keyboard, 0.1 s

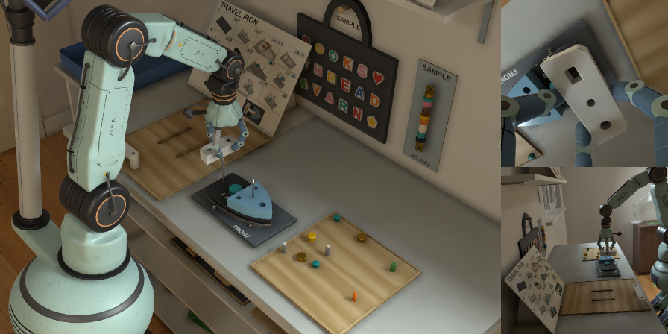R -65 1096 1466, -2 100 2, 35 -1 94, 46, tips 0 -29 145, 33 18 147, -24 12 145. Base. Camera 1261, 0 62 78, 100 0 0

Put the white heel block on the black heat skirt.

> d2 s2 q1 x15
